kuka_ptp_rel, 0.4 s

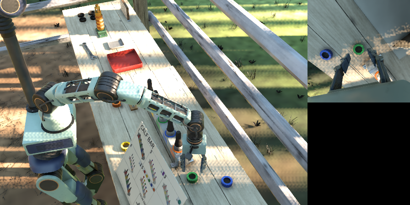R joints 39 59 22 65 -22 60 -90, 591 -294 78, -1 1 -100, -96 28 1, 66. Torso joints 396. Base. Camera 309 -1188 1268, 11 75 -65, 98 -19 -5

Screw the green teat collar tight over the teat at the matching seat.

PTP_REL {A1 -0.06, A2 1.48, A3 -0.21, A4 -0.53, A5 -0.52, A6 -0.78, A7 -1.09}
